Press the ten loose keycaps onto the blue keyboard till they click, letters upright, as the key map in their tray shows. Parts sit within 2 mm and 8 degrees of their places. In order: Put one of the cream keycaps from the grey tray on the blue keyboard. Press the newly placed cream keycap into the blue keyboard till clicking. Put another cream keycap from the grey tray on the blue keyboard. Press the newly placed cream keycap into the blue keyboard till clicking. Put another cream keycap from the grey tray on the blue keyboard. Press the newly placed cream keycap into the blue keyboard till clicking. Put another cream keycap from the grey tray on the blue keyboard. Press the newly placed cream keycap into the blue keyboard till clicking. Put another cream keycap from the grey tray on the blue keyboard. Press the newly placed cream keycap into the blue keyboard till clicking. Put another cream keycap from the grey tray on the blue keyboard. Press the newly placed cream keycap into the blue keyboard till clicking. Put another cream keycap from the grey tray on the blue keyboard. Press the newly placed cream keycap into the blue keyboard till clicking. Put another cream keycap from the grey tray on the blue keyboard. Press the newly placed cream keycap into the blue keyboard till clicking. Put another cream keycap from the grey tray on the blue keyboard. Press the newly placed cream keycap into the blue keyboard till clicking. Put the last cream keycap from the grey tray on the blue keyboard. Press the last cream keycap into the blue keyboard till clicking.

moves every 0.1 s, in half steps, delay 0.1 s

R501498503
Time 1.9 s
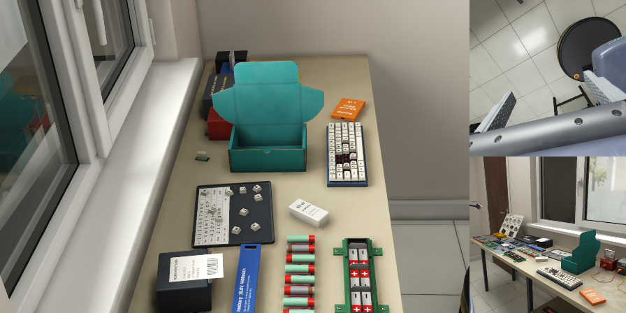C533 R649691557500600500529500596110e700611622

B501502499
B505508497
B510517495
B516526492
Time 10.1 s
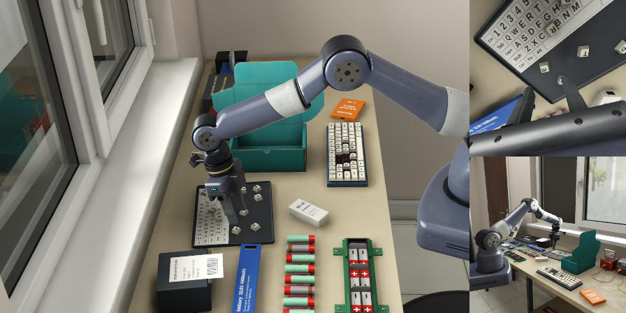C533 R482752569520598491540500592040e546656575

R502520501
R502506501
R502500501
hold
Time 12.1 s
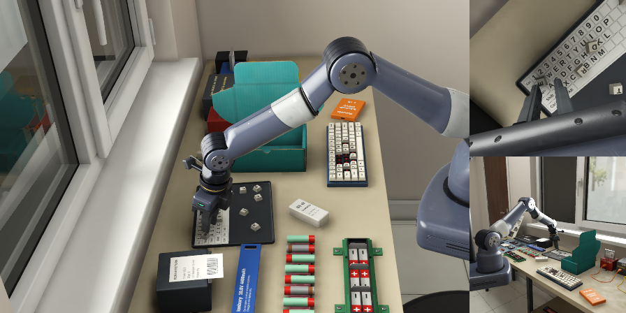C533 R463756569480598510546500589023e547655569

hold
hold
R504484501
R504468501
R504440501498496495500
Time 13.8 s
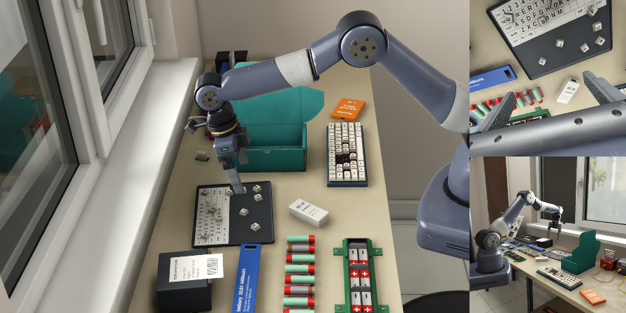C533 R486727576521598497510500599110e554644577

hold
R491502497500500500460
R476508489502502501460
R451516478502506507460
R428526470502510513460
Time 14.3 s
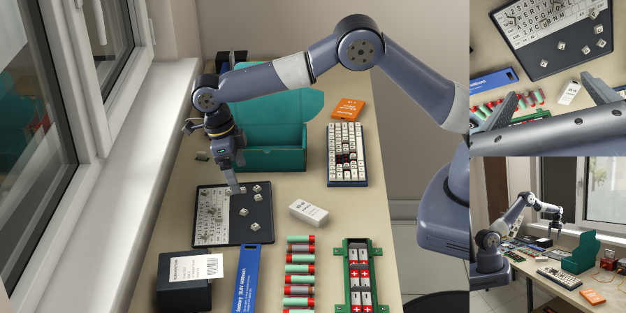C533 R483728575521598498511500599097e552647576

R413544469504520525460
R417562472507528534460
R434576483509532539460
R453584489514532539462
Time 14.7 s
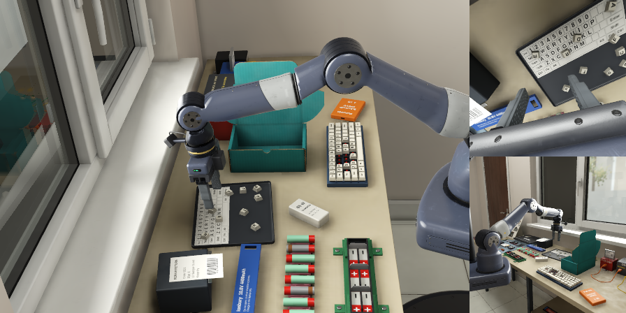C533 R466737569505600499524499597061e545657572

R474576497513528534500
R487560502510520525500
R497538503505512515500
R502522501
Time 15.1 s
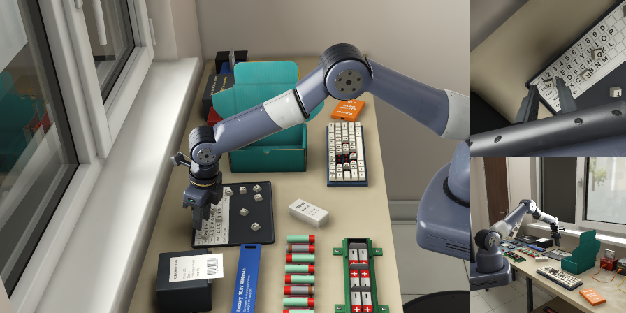C533 R459755568482598510544499590023e545659568

R502508501
hold
hold
hold
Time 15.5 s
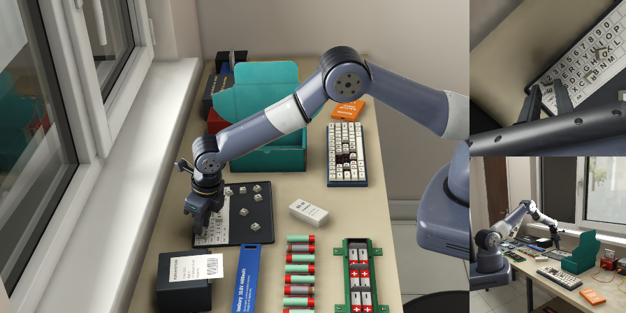C533 R459757568481598510545500589023e544659568

R504506501
R503514503
R501516503
R502512501
R502508501
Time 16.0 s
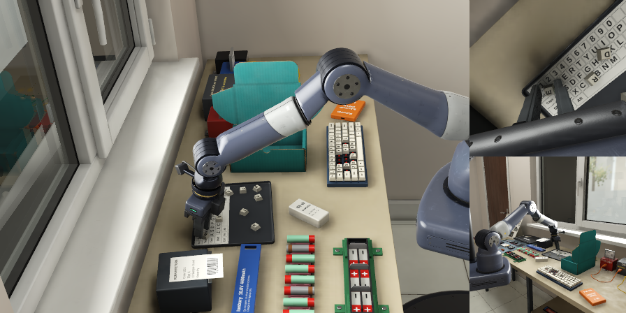C533 R459759568481598510545500589023e544661568

hold
R502498501
R502498501499500502489
hold
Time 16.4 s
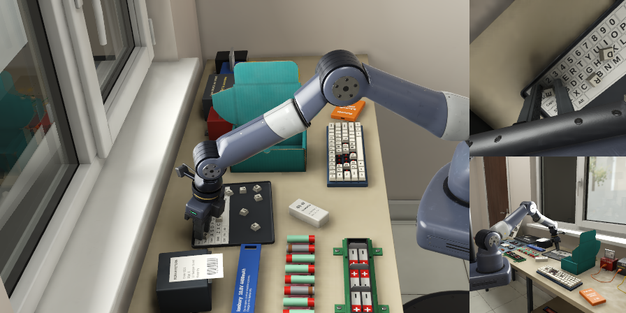C533 R459761568481598510545500589023e543661568

hold
hold
hold
hold
R504482501
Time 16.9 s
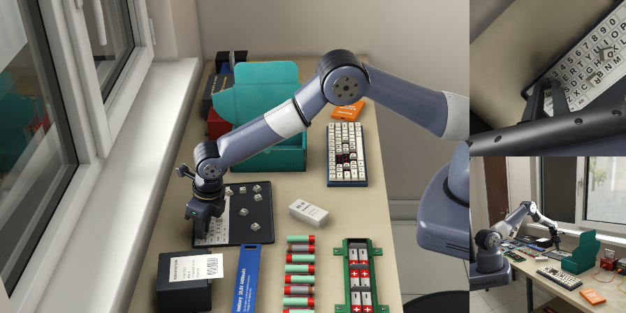C533 R459761568480597510545500589015e543661569

R509466505500502500500
R533450520500506500500
R558446540500514500500
R582454557500524500500
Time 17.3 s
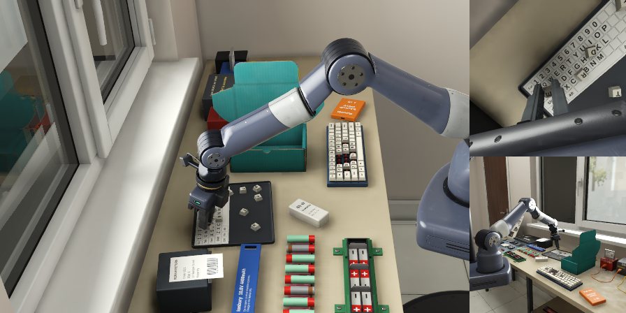C533 R463753571480597511548500588015e546655569

R598474569498534499500
R603488573500538500500
R607494575501540498500
R608498573501542498500
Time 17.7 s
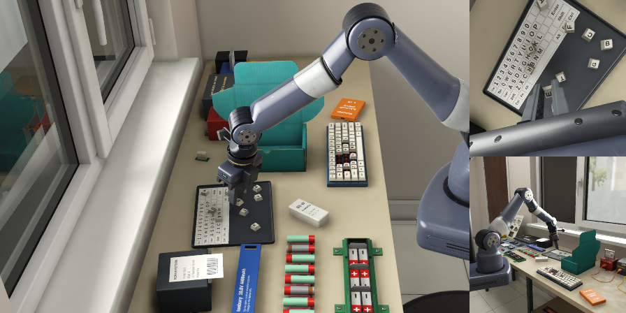C533 R486748588484597515571501570015e561637577

R605500574500542500500
R605500574500542500500
R608498573501540498500
R606498572501540498500
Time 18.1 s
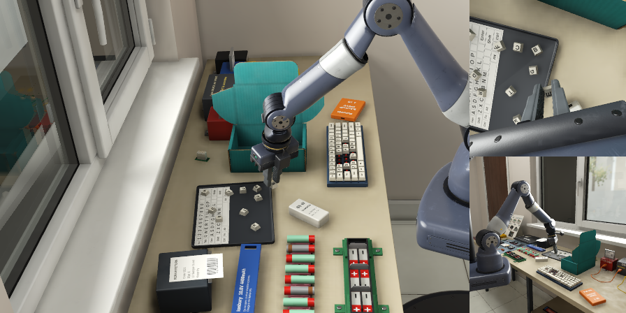C533 R509748604490598519589501545015e571629584

R606498572500540500500
R606498572500542500500
R604498571501542498500
R601502568501540498500
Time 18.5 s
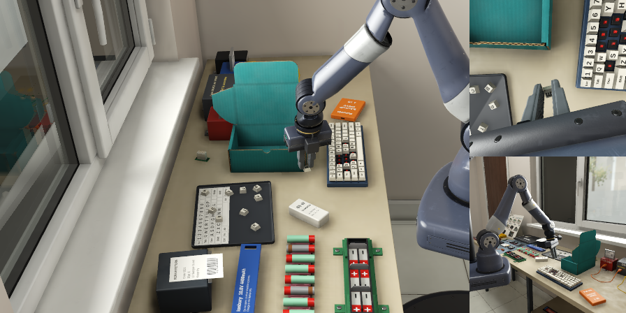C533 R529748617495598521598501519015e579624589

R596504564500538500500
R578510554500532500500
R560518541501524498500
R534520523503512499500
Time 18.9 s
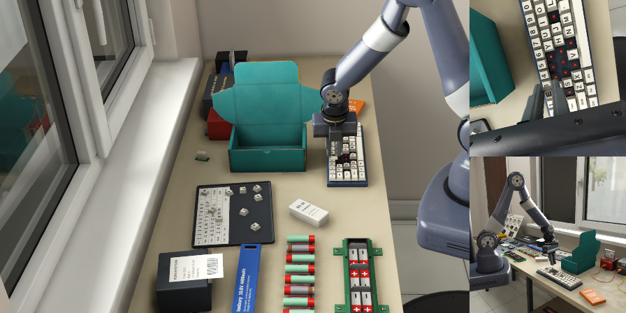C533 R548751631501598521600501491015e587622597

R516516510
R503508503500500500500
R502502501
hold
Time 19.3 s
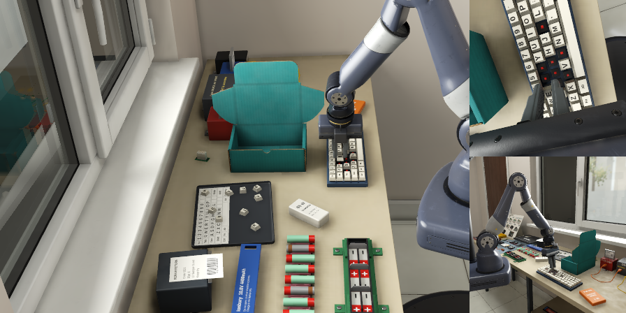C533 R550753632502598522599500489015e586623598

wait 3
R500500500
hold
R500500500
hold
hold
R500506500
R497512501
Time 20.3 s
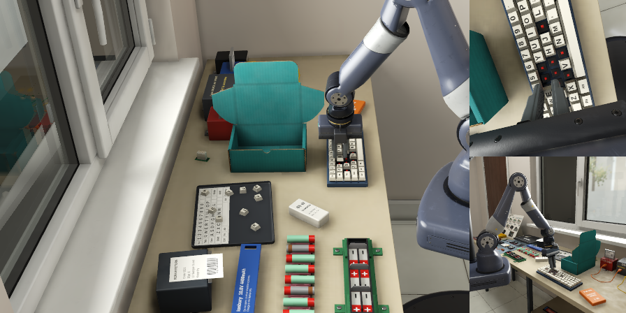C533 R550753632502598522599500489015e586623598

R497514501
R499510502
R500506500
R500502500500500500510
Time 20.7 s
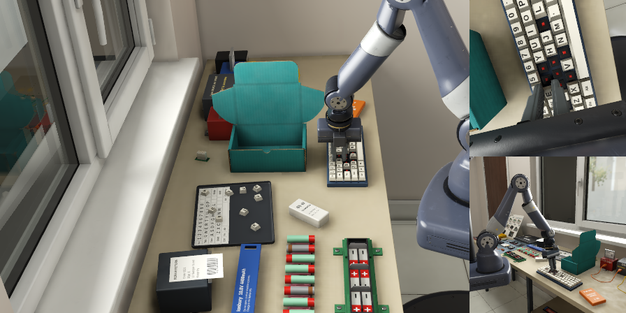C533 R550756633502598522599500489015e584624599

R502500501500500500504
R500498500
R498496499
R500492500
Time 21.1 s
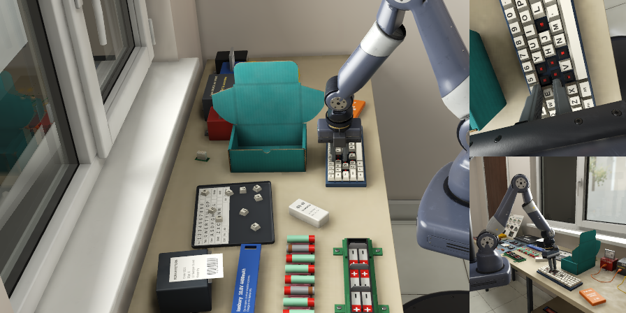C533 R550756633502598522599500489019e583625600

R502494501
hold
hold
R502498501500500500481
hold
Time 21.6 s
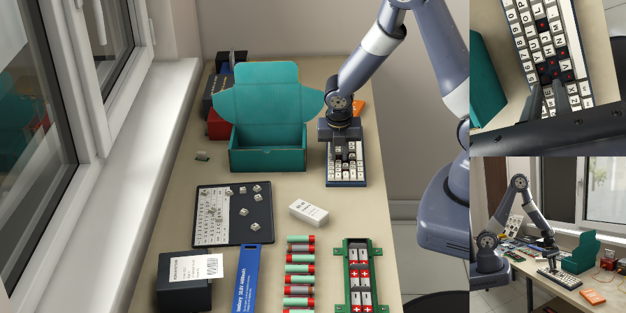C533 R550755633502598522599500489019e584624599

hold
R500500500
hold
R498504499
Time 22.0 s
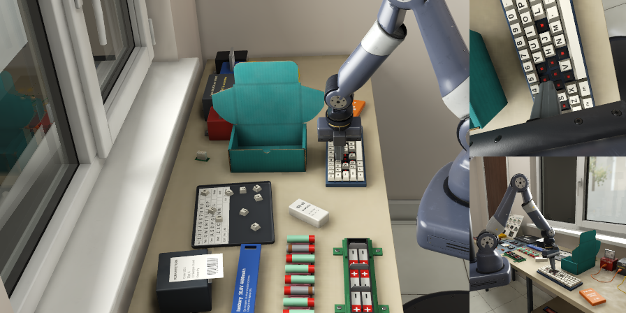C533 R550755633502598522599500489000e584624599

R497508501
R497512501
R500514500
R500518500
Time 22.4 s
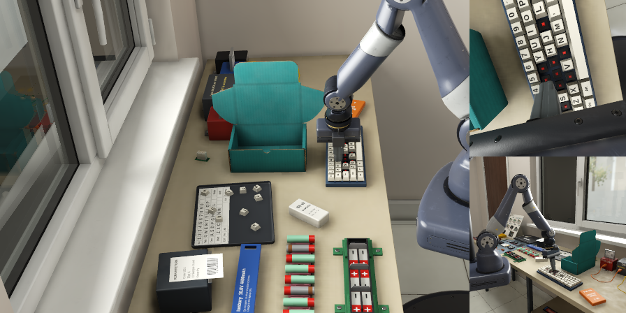C533 R549756633502598522599500489000e583625600

R500520500
R500522500
hold
hold
R500508500
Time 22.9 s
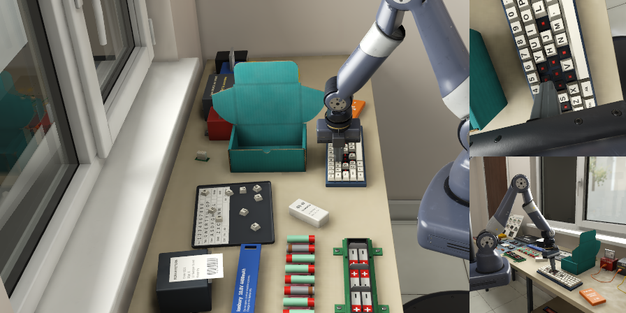C533 R549756633502598522599500489000e583625600

R496492499
R474468484497500501500
R446452468496498501523
R420466450491496501500
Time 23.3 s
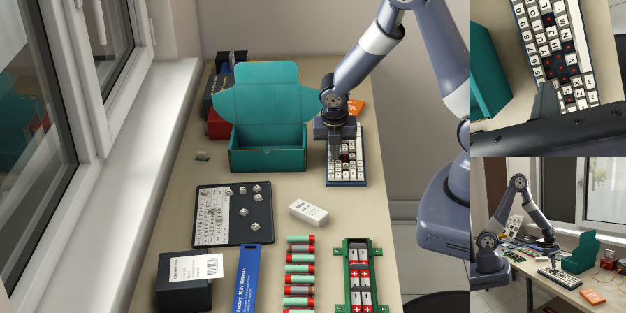C533 R545752630502598521599500490000e584624598

R402486437487496502500
R393498432482494502500
R393500430482494502500
R397502431482494502500
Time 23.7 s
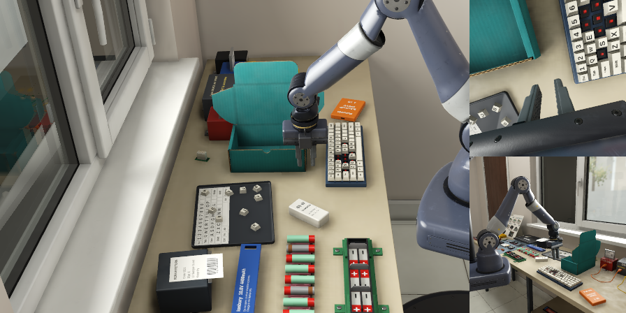C533 R521749615501600510600500494023e574628592

R395502430482494502500
R395500432480494501500
R393500430480494501500
R393500430482492502500
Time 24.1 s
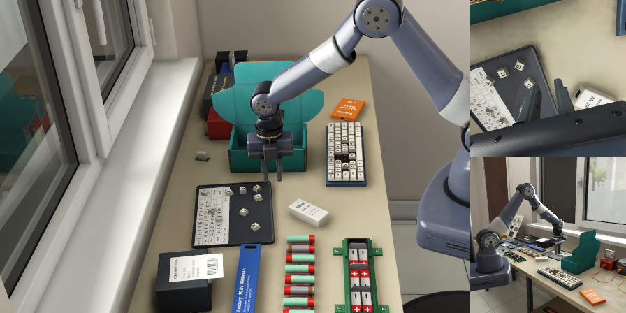C533 R501749602500600498600500498023e565634589

R395500430482494502500
R402504435482494502500
R408512442483494500500
R428524453485496501500
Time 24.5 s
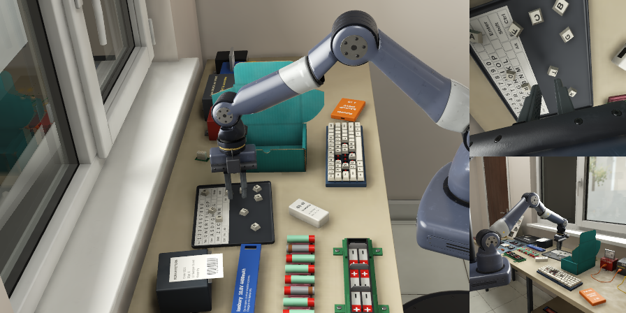C533 R476750585501599484600500504023e549652585

R449532469489496500500
R472528484
R489518494497500501500
R500506500
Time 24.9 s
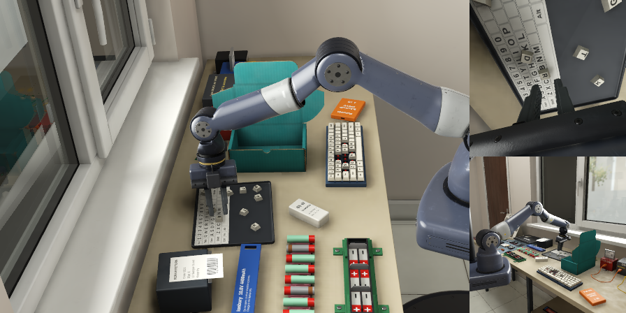C533 R469756580502598479600499506023e544661584

hold
hold
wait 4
R504498501
hold
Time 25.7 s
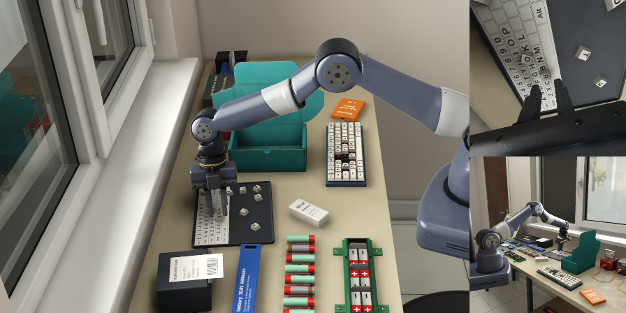C533 R469757580501598478600500505023e544662585

hold
hold
R502506501
R499514502
R499518502499502502500
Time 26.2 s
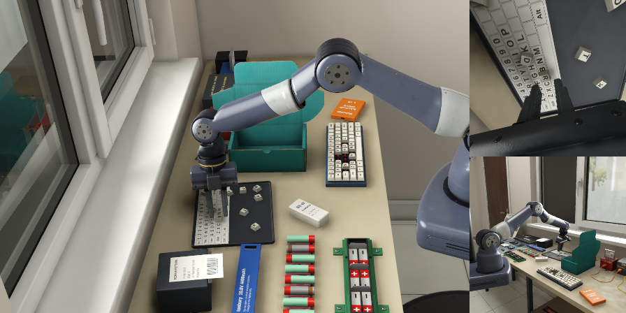C533 R469758580501598478600500505023e544662585

R502514501
R502506501
R502502501
hold
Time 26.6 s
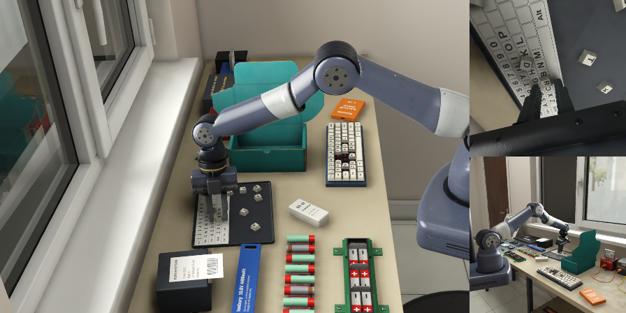C533 R468760581500598478600501504023e543664585

hold
R502498501500500500489
hold
hold
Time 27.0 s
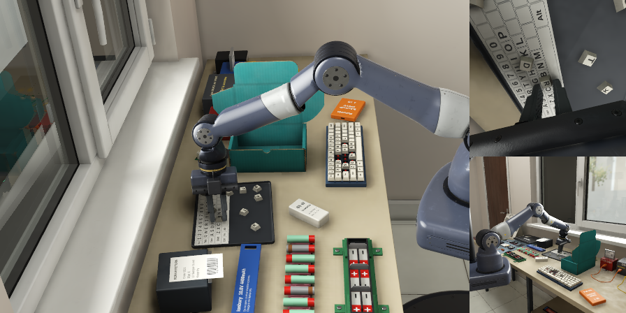C533 R469761581501598478600500504016e543664585

hold
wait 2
R502488501
R506476502500498500500
R517460511500490500500
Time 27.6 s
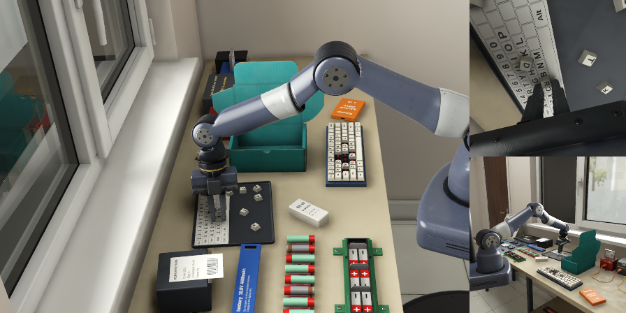C533 R469759581501598478600500504015e543662585

R533452520500478500500
R551456531500458500500
R565466538500440500500
R574478544501430498500
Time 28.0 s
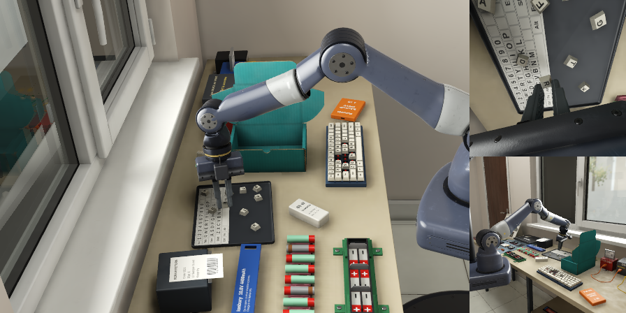C533 R477751586505598479596501527015e549653587

R577486547501426498500
R576492549501426498500
R574496548500426500500
R574498548500424500500
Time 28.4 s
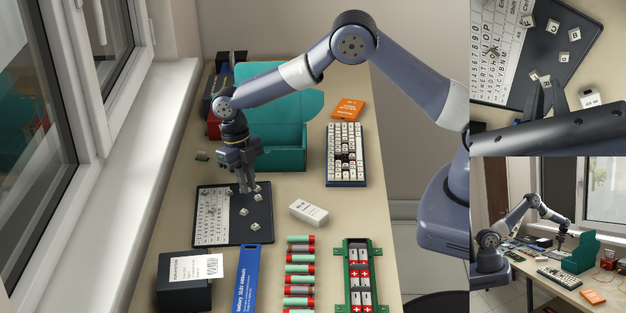C533 R490748594514598484573500569015e553647590

R574496548500424500500
R574496548501426498500
R573498550501424498500
R570498548500426500500
